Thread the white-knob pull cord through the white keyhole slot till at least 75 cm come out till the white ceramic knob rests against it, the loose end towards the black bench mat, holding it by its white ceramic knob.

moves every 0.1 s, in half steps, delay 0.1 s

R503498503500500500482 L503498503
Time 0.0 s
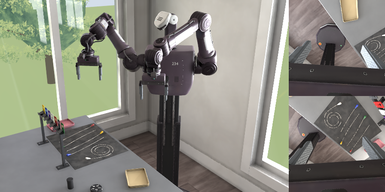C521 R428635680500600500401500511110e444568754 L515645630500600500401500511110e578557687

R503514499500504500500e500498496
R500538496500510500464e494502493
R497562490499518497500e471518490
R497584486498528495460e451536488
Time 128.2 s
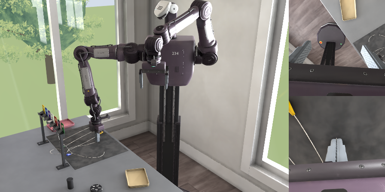C521 R427753717500600500564500423001e411612736 L515630630500600500401500511110e578542687

R503488503
R510488508500498500500
R518490514500496500500
R523494518499494502500
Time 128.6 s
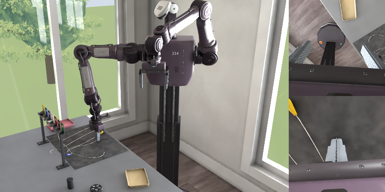C521 R428751718500600500564500423001e411610738 L515630630500600500401500511110e578542687

R524498521499492502500
R524500521500492500500
R525502519500492500500
R521504517500494500500
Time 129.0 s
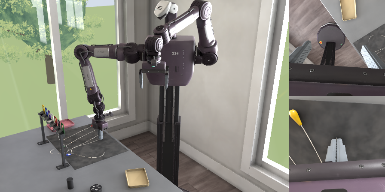C521 R433751721500600500568500427001e412610738 L515630630500600500401500511110e578542687

R517504516498496499500
R514504512
R511504509
R507502505
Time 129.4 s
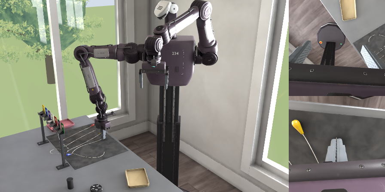C521 R436752724500600499571500429001e411611737 L515630630500600500401500511110e578542687

R503500503
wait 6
R502500501500500500516
hold
hold
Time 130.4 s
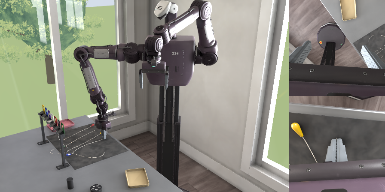C521 R437753725500600499571500429001e411612737 L515630630500600500401500511110e578542687

hold
hold
hold
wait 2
R501478503
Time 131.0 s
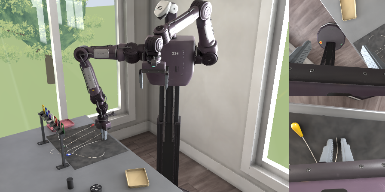C521 R437753725500600499571500429016e411612736 L515630630500600500401500511110e578542687

R500456500500500500511
R494436498499500502500e512448546
R489422495498500504522
R479412489493502506500
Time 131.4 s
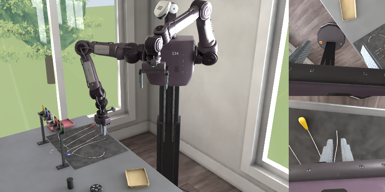C521 R436742724499600499571500429017e413605743 L515630630500600500401500511110e578542687

R469406481489504511525
R460406477485504515500e548428567
R455410473482504517511e554432563
R449412471482504518500e555440555
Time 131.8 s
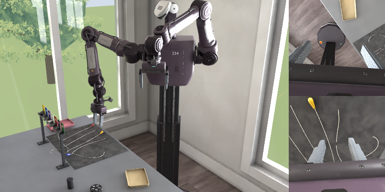C521 R428722720490599491569500428056e421588758 L515630630500600500401500511110e578542687

R446414469482506518510e555448546
R442416468482506518500e553456539
R440420467484506519506e549464533
R438424466484504519500e543474526
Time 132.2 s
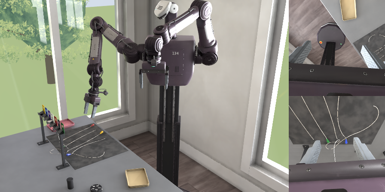C521 R415704712476595479566500425077e434575769 L515630630500600500401500511110e578542686

R440428467484504517500e535480521
R447436472488504514500e524486514
R456448476491502511500e516492509
R464460481493502508500e510496506
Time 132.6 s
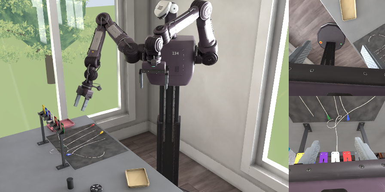C521 R403689705464589470564500423077e442570774 L515630630500600500401500511110e578542686

R474468485496502505500
R488482493
R497494501499500502500
hold
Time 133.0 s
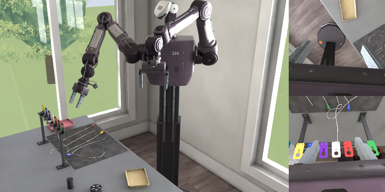C521 R398684702461587469563500422077e444569774 L515630630500600500401500511110e578542686

hold
hold
hold
hold
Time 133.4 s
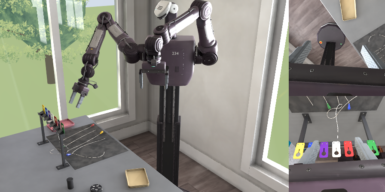C521 R397684703461586468563500423077e444569774 L515630630500600500401500511110e578542687

hold
hold
hold
hold
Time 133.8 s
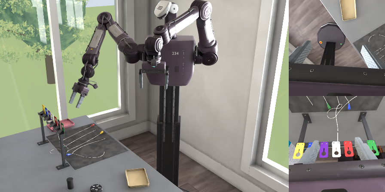C521 R397684703461586468563500423077e444569774 L515630630500600500401500511110e578542687

done
